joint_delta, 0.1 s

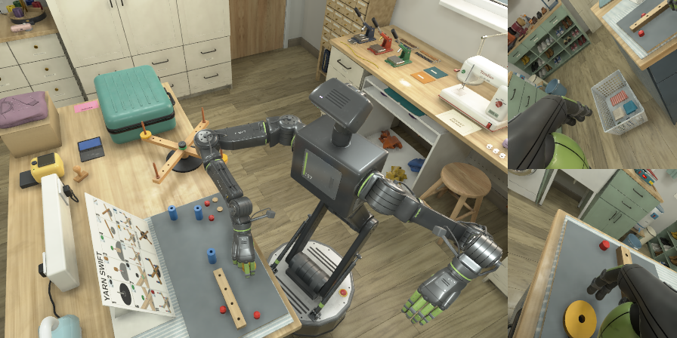R joints 88 33 -101 112 64 -47 35, 435 0 37, 0 0 -100, 58 82 -1, 64, tips 15 7 125, 24 86 126, 7 86 125, -10 40 66, -21 39 60. L joints 126 129 -80 127 102 -97 -9, 201 475 205, 0 0 -100, -98 17 0, 96, tips 15 12 123, 21 -106 124, 4 -106 125, -13 -107 122, -28 -104 102. Torso joints 452. Base. Camera 814 460 1150, -46 -52 -72, -75 66 0

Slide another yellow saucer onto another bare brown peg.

R483499495500471503516501t500500500i500500500m500500500r500500500l500500500 B500500500
